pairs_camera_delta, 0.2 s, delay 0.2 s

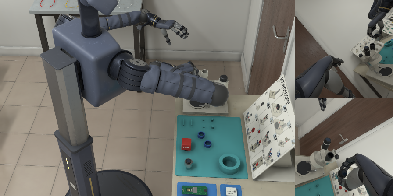R 209 -78 1925, 54 65 54, 68 -71 18, 22, tips 14 28 124, 24 65 125, 7 65 125, -10 43 56, -22 42 51. L 155 -306 2183, 59 76 26, -62 21 76, 96, tips 15 12 123, 21 -106 124, 4 -106 125, -13 -107 122, -28 -104 102. Base. Camera 2255, -3 -75 -66

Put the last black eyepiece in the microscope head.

R: position x=-16 y=-38 z=+18 rotation rx=+0.2 ry=+1.6 rz=-1.1 grip=-14 thumb thumb_x=+2 thumb_y=+21 thumb_z=-6 index index_x=-2 index_y=-12 index_z=-4 middle middle_x=-1 middle_y=-10 middle_z=-4 ring ring_x=+0 ring_y=+0 ring_z=+0 little little_x=+0 little_y=+0 little_z=+0 | L: position x=+0 y=+0 z=-1 | base forward=+0 left=+0 turn_left=+0.0
